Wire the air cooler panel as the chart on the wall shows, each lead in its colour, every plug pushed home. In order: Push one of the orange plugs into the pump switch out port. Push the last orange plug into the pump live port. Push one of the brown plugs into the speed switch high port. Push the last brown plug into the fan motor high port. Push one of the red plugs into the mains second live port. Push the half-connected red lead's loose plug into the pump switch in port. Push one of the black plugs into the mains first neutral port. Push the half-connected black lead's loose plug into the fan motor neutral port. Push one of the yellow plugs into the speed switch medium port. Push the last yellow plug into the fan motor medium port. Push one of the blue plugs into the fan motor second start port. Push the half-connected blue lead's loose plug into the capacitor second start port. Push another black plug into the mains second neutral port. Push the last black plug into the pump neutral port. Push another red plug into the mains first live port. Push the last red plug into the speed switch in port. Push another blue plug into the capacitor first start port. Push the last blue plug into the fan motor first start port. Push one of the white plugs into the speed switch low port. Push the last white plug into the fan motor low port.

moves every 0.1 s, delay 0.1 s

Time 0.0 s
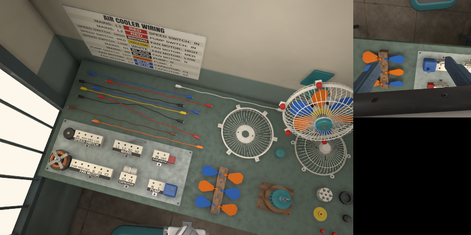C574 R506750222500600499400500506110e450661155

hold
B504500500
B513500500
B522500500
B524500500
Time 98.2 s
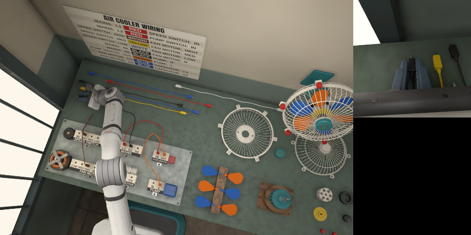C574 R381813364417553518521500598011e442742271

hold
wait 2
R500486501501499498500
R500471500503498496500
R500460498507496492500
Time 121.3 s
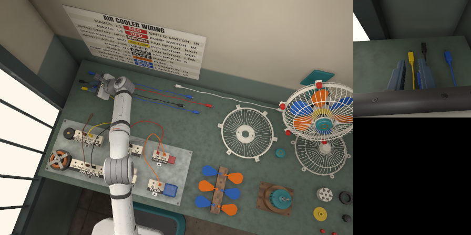C574 R395804373419555520522497597022e449744273

hold
hold
hold
R490503501500497500500
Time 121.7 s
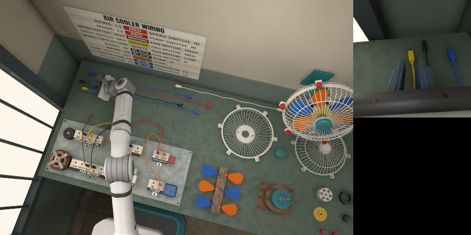C574 R394806373418553520523500597022e449746274

R481506502500495500500
R478510504500494500500
R482509503501494500500
R487509502
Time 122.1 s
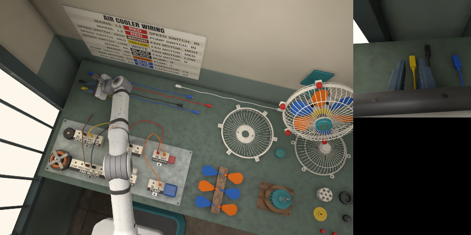C574 R388808374417553515518500598022e446751276

R491509501
R496508501
R499508500
hold
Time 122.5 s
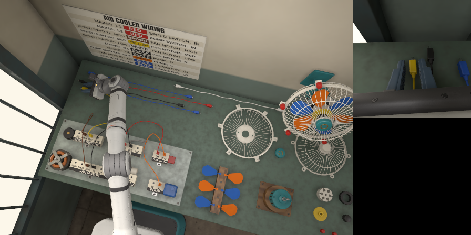C574 R384812375416553513515499599022e444756278

hold
hold
R500501500499500500478
hold
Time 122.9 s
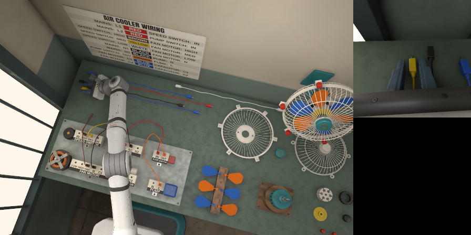C574 R384813375416553513515499599022e444756279

hold
hold
hold
hold
